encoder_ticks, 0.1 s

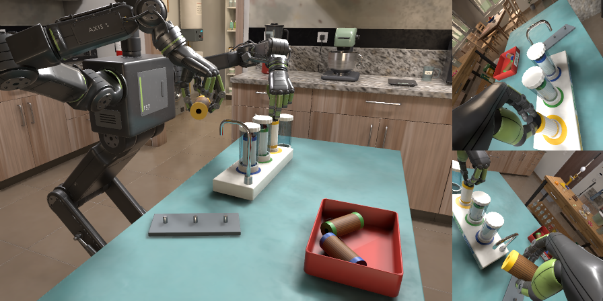R joints 147 68 -118 113 105 -72 22, 423 -271 252, -1 0 -100, 92 38 -1, 31, tips 15 22 124, 23 68 125, 6 68 125, -10 43 56, -22 41 51. L joints 104 38 -90 93 108 -61 -10, 505 65 161, -1 -1 -100, -42 91 0, 6, tips 15 -33 124, 24 -53 125, 6 -54 125, -10 -43 56, -22 -42 51. Torso joints 341. Base. Camera 782 -960 432, -37 86 -35, 92 40 1
3726,2819,707,3338,3248,1229,2300,31,15,22,124,23,68,125,6,68,125,-10,43,56,-22,41,51,3228,2477,1027,3103,3277,1349,1931,6,15,-33,124,24,-53,125,6,-54,125,-10,-43,56,-22,-42,51,341,0,0,2048

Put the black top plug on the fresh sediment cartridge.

3726,2819,707,3338,3248,1229,2300,16,16,38,121,23,60,123,6,61,123,-10,43,55,-21,41,51,3225,2478,1026,3106,3275,1352,1932,0,15,-48,119,22,-46,122,6,-48,122,-11,-42,56,-22,-42,51,341,0,0,2048
